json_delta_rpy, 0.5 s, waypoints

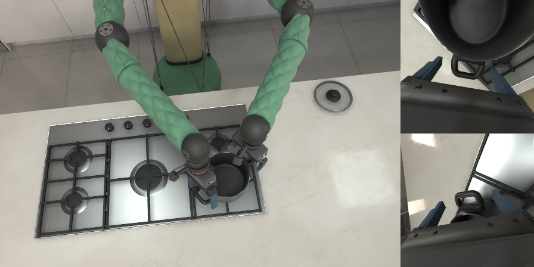R 1150 42 127, 44 2 -90, -75 -54 -37, 110. L 1027 216 117, 0 0 -100, -81 -58 0, 110. Camera 1399 56 1123, -43 0 -90, 10 99 -5

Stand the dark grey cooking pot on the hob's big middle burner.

{"right": {"position": {"x": 11.6, "y": -1.4, "z": -24.3}, "rotation": {"roll": -0.1, "pitch": -0.3, "yaw": 0.0}}, "left": {"position": {"x": -0.6, "y": 0.3, "z": -16.6}, "rotation": {"roll": 0.0, "pitch": -0.1, "yaw": 0.0}}}
